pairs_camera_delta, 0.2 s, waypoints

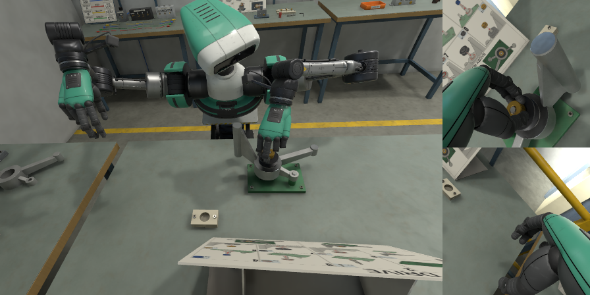R -315 -62 585, 9 72 69, 19 66 -72, 62, tips 15 8 124, 24 85 126, 6 86 125, -10 40 66, -21 39 59. L 130 10 635, 10 72 69, 41 -66 63, 15, tips 18 -35 124, 23 -60 124, 5 -68 125, -10 -43 56, -22 -41 51. Base. Camera 573, -9 -72 -69

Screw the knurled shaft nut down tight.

R: position x=+1 y=+0 z=+0 grip=+1 thumb thumb_x=+0 thumb_y=+0 thumb_z=+0 index index_x=+0 index_y=+0 index_z=+0 middle middle_x=+0 middle_y=+1 middle_z=+0 ring ring_x=+0 ring_y=+0 ring_z=+0 little little_x=+0 little_y=+0 little_z=-1 | L: position x=+2 y=+1 z=-2 rotation rx=+0.0 ry=-0.2 rz=-0.1 grip=-13 thumb thumb_x=-1 thumb_y=-3 thumb_z=-1 index index_x=+0 index_y=+0 index_z=+0 middle middle_x=+0 middle_y=+1 middle_z=+0 ring ring_x=+0 ring_y=+0 ring_z=+0 little little_x=+0 little_y=+0 little_z=+0 | base forward=+0 left=+0 turn_left=+0.0
